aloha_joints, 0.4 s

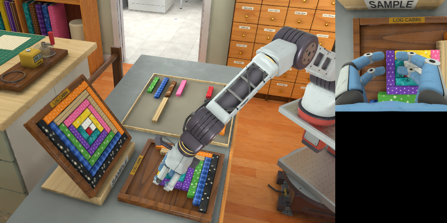R joints -10 55 60 -27 53 160, 1110 47 35, 31 -31 -90, -72 -70 0, 21, tips 18 -20 132, 18 17 131, -18 21 130, -18 -21 130. Torso joints 290. Base. Camera 1444 629 758, -42 -70 -58, -87 50 2
[-0.173, 0.960, 1.042, -0.473, 0.923, 2.792, 0.17, 0.018, -0.020, 0.132, 0.018, 0.017, 0.131, -0.018, 0.021, 0.130, -0.018, -0.021, 0.130, 0.290, 0.000, 0.000, 0.000]

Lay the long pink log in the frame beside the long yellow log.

[-0.144, 0.872, 1.145, -0.462, 0.877, 2.699, 0.30, 0.018, -0.027, 0.131, 0.018, 0.027, 0.131, -0.018, 0.026, 0.131, -0.018, -0.026, 0.130, 0.290, 0.000, 0.000, 0.000]
